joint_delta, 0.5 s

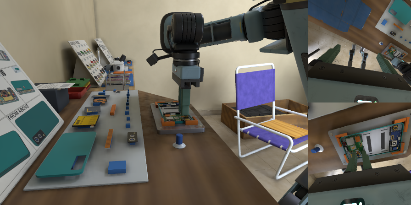R joints 103 56 -72 130 82 -98 87, 401 -232 34, 0 0 -100, -25 -97 0, 16. L joints 140 19 -74 86 -75 112 -108, 500 73 284, 0 0 -100, 0 -100 0, 110. Torso joints 320. Base. Camera 669 261 226, -33 -90 -30, -94 35 -1

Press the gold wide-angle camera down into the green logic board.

R495515502507503505493500 B500500500
